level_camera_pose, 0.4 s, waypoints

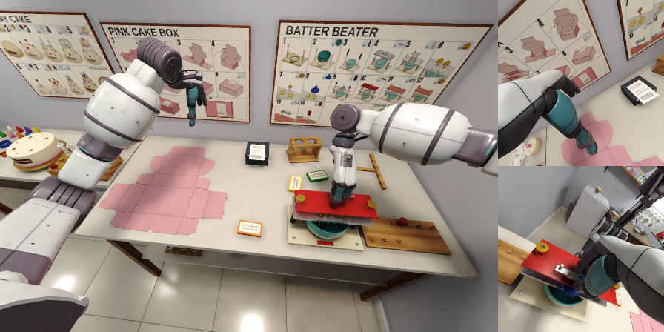R 303 557 394, -1 100 -1, -19 -1 -98, 14, tips 22 40 153, 34 73 154, 9 76 154. L -199 400 666, 0 100 0, -12 0 -99, 119, tips 21 13 152, 30 -130 154, 6 -130 154. Base. Camera 749, 0 73 68, 100 0 0
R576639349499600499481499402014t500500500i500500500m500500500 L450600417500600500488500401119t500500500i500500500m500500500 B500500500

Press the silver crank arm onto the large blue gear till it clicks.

R576643348499600499481499402000t504537485i496482493m498481492
